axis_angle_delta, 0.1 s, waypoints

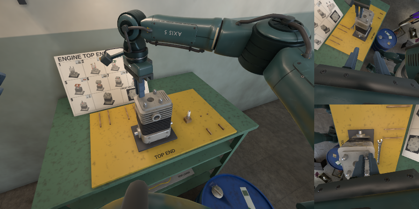R 504 2 231, 0 0 -100, 90 44 0, 12. L 306 208 408, 33 -58 -74, -87 -50 -1, 40. Base. Head -7 41. Camera 113 -11 513, 75 -9 -66, -12 -99 0

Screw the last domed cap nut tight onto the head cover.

right position: 0.0 0.0 0.0; rotation: 0.02 -0.01 -1.00 16.0; gripper: 0.7
left position: 0.0 0.0 0.0
base: 0.0 0.0 0.0
head: -0.7 0.0
